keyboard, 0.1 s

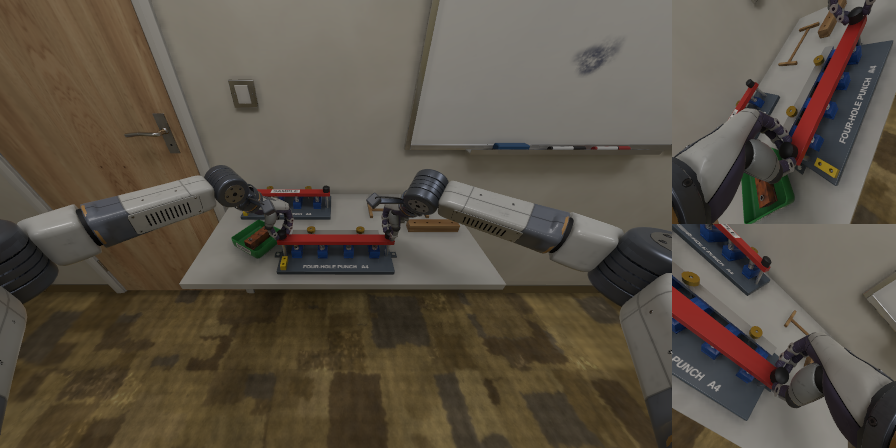R 157 434 511, 0 100 0, -10 0 100, 20, tips 14 28 124, 24 63 125, 6 63 125, -10 43 56, -22 41 51. L -160 435 511, 0 100 0, -57 0 -82, 19, tips 15 -30 124, 23 -65 125, 6 -62 125, -10 -43 56, -22 -41 51. Base. Head 0 38. Camera 528, 0 62 79, 100 0 0

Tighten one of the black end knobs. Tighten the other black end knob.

R> e8 x15 thumb 0 -2 0 index 0 1 0 middle 0 1 0 L> e9 x15 thumb 0 2 1
